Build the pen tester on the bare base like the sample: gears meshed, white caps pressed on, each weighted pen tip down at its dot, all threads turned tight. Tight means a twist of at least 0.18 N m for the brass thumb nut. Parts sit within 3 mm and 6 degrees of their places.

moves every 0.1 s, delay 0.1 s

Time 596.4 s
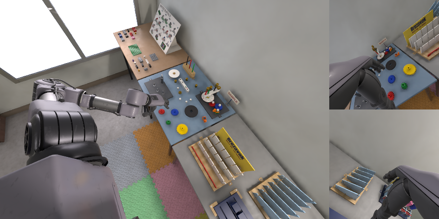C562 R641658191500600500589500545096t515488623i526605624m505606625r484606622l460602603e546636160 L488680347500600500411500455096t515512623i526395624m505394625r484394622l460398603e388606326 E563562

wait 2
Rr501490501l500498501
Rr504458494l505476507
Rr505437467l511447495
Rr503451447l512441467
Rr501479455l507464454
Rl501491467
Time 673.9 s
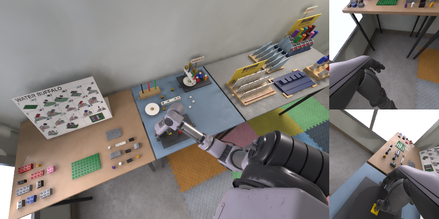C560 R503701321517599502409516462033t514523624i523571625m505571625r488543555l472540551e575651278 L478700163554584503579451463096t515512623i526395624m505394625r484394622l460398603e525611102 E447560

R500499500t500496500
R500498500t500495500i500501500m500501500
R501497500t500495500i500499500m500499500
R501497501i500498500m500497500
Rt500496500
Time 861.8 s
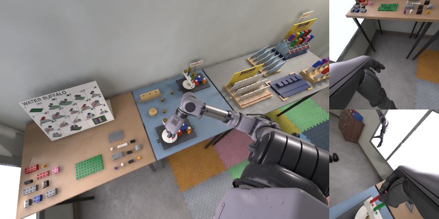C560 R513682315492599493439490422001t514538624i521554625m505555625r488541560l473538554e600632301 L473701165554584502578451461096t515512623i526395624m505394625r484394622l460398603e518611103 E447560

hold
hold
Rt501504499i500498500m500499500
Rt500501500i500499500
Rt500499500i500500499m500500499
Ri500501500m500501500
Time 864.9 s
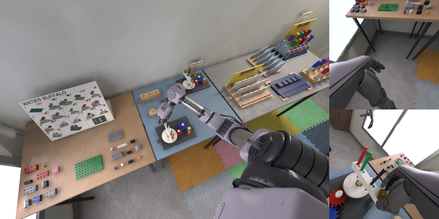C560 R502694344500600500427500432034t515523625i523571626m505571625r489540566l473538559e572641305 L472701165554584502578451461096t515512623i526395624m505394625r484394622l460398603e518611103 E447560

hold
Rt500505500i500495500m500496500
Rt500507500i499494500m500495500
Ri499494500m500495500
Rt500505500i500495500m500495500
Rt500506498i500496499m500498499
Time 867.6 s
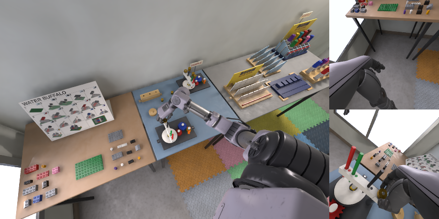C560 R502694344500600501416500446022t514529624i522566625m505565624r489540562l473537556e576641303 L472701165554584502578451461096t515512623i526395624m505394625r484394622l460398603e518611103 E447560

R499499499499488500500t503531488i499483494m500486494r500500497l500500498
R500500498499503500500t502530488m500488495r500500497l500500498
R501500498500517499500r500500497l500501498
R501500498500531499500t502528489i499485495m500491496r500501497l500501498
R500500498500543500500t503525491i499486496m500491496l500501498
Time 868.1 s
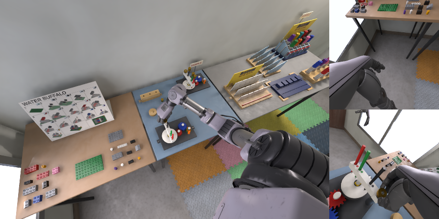C560 R502694344501600500417501444019t512530624i522565625m505563624r488541559l473539554e578641302 L472701165554584502578451461096t515512623i526395624m505394625r484394622l460398603e518611103 E447560

R500500499500546501500t505523492i499488496m500492496r500501498l500501498
R499499500500540501500t508520493i499490497
R499499502501526501500t509518495i499491498r500501499l500501499
R499499503501513501500t511518495i499493498m500490497r500501499
Ri499491498m500492498
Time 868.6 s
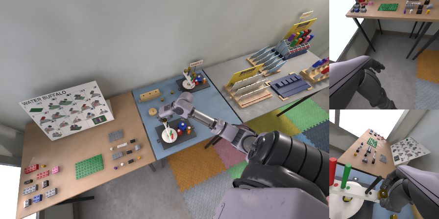C560 R502694344500600500400500503019t509530624i522565625m505563624r488542556l472540551e587643293 L472701165554584502578451461096t515512623i526395624m505394625r484394622l460398603e518611103 E447560

Rm500495498
Rt508517495i499491497
Rt504509498i500496499m500498499
R500500499500501499500t499500500i500500499m500500501
R500500499500495499500t500499500i500501500m500501500
R500500499500484500500
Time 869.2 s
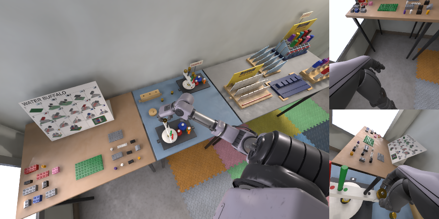C560 R501694344500600500400500502022t509528624i522566625m505564625r488543556l472540551e587643293 L472701165554584502578451461096t515512623i526395624m505394625r484394622l460398603e518611103 E447560

R501500500500470500500t502500500i500501501m500501500
R500500500500458500500t501499500i500501500m500501500
R500500500500455500500t505505499i500497499m500499500r500497510l501497508
R499499500499461500500t506516496i499491497m500494498r500498508l501497506
R500499499499473500500t506526491i499487496m500489496r500499503l500499503
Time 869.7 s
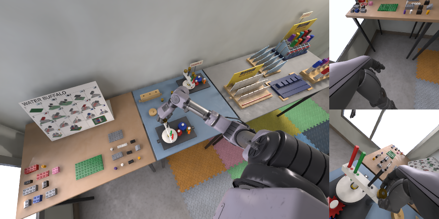C560 R502694344500600501419500441022t513529624i522566625m505565625r489540563l473538557e576641303 L472701165554584502578451461096t515512623i526395624m505394625r484394622l460398603e518611103 E447560

R500499499499487500500t503528490i499486496m500488495r500500497l500500498
R500499498500503499500t502530488i499484495m500488495r500500497
R500500498500517499500t502530488r500500497l500500498
R501500498500531500500t502528489i499485495m500490495r500501497l500501498
R501500499500543500500t503526490i499487496m500491496l500501498
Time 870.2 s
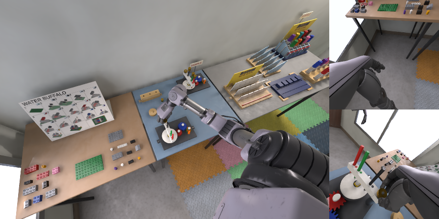C560 R502694344500600500413500450019t510530624i522565625m505563624r488541559l473538554e578641302 L472701165554584502578451461096t515512623i526395624m505394625r484394622l460398603e518611103 E447560

R500499499500545500500t506524492i499489497r500501498l500501498
R499499500501540501500t509521493m500490496r500501498l500501498
R499499502501527501500t510519494i499491497m500490496
R499499503501513501500t510519495i500493498r500501499l500501499
Rt510518495m500491497
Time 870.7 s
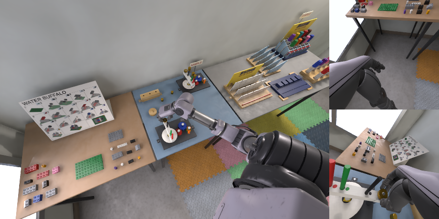C560 R502694344500600500400500504018t509531623i522565625m505563624r488542556l472540551e587643293 L472701165554584502578451461096t515512623i526395624m505394625r484394622l460398603e518611103 E447560

Rt508517495m500494498
Rt508517495m500495498
Rt508516495
Rt506512497i500494498m500496499
R500500499500501500500t502504499i500498499m500499499
Rt499500500i500501500m500501500
Rt500499500
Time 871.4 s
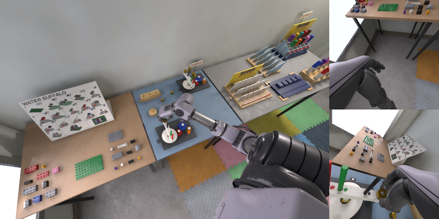C560 R502694344500600500400500504021t508529624i522566625m505564624r488543556l472540551e587643292 L472701165554584502578451461096t515512623i526395624m505394625r484394622l460398603e518611103 E447560

Ri500501500
Rt501499500i500501500m500501500
R500499500t501498500i500503500m500503500
Rt503493500i501505500m500507500r500499503l500499502
R500498500t505494500r500498506l500498505
R500490500t504496500i500502500r500497507l501498505
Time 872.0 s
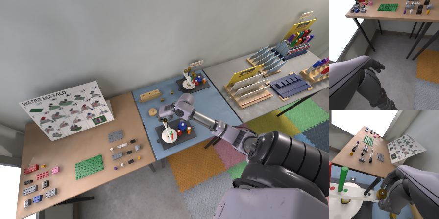C560 R502693344500600500400500505033t511523624i523571625m505571624r488541559l473539553e588643293 L472701165554584502578451461096t515512623i526395624m505394625r484394622l460398603e518611103 E447560

R498480499500500499500t503499500i500501500m500501500r500499506l500499505
R490470498500500495500t502497501i500503500m500503501r500500504
R481466494500501492500l500500502
R474472481499501489500
R474485468499502487500r500500501l500500501
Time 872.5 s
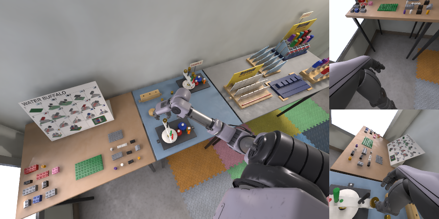C560 R496680341509600500401509506040t515519625i523574625m505574625r489540565l473538559e577646292 L472701165554584502578451461096t515512623i526395624m505394625r484394622l460398603e518611103 E447560

R482507461499502485500
R494526462499502485500
R505541469498501485500
R509547477499501486500
R509544487499501487500
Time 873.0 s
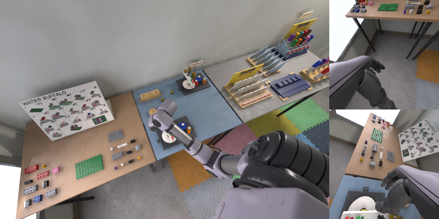C560 R494693324533594497406533508041t515519625i523574625m505575625r489540566l473538559e554654269 L473701165554584502578451461096t515512623i526395624m505394625r484394622l460398603e518611103 E447560

R507536493499501490500
R504520498500501494500
hold
hold
R499500500
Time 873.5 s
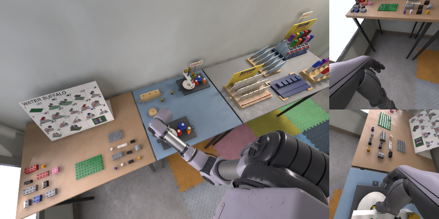C560 R496702322542590496410543509041t515519625i523574625m505575625r489540566l473538559e551654266 L472701165554584502578451461096t515512623i526395624m505394625r484394622l460398603e518611103 E447560

R500500500
R502500501
R505500502
R505500502
R504500502
R502500501
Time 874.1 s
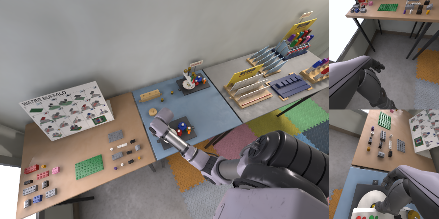C560 R498702323542591496410542509040t515519625i523574625m505575625r489540566l473538559e553654267 L473701165554584502578451461096t515512623i526395624m505394625r484394622l460398603e518611103 E447560

R503501501
Rt500499499
hold
Rt499497500
Rt499496500
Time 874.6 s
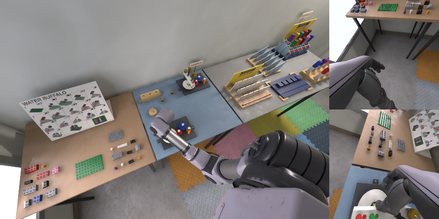C560 R498703323542590496410543509038t516522624i523574625m505575625r489540566l473538559e554654267 L472701165554584502578451461096t515512623i526395624m505394625r484394622l460398603e518611103 E447560

hold
Rt498495501
R502500501
Rt498495501
Rt498494501
hold
R502500501t498493501
Rt497493500
Rt497492500
hold
R503500501
Rt497491500
R504500502
hold
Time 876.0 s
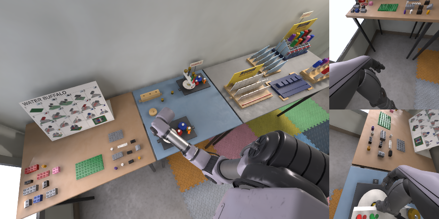C560 R498703323542591495410542509038t516522624i523574625m505575625r489540566l473538559e554654267 L472701165554584502578451461096t515512623i526395624m505394625r484394622l460398603e518611103 E447560

Rt497490501
Rt496489501
Rt496488501
hold
hold
Rt496488500
R504500502t496487500
hold
R505500502
Rt496486500
hold
Rt495485500
R505500502
Rt495484501
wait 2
